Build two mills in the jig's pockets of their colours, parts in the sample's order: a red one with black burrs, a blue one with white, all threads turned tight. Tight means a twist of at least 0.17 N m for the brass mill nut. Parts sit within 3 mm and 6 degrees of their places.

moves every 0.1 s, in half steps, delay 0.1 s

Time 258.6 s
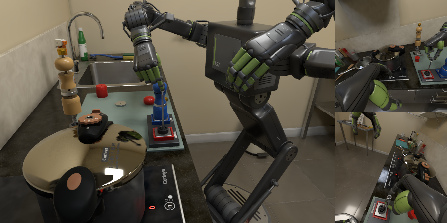C526 R495565437536593498496500400002t516534624i517556626m506545562r490543556l478542551e472524537 L546545390483593533589500545071t515496624i521411625m504411625r487410622l473408608e639542392

R503526504e497510496
R501538503e496512498
R501556503e495520497
R501570503e492532494
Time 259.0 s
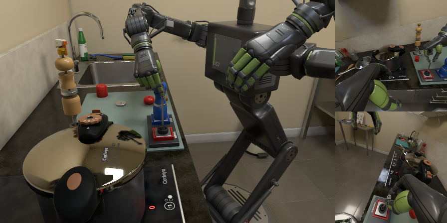C526 R495573437536593498496500400002t516534624i517556626m506545562r490543556l478542551e471527537 L546545390483593533589500545071t515496624i521411625m504411625r487410622l473408608e639542392

R501576503498498499500e492536494
R501576503
R501568503500500500500
R503558504
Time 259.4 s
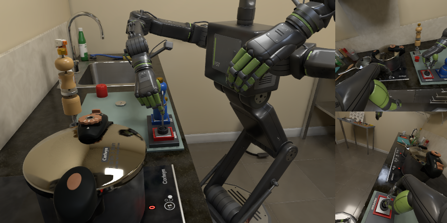C526 R494590437537593498496500400002t516534624i517556626m506545562r490543556l478542551e469536536 L546545390483593533589500545071t515496624i521411625m504411625r487410622l473408608e639542392

R501540503
R501526503
hold
hold
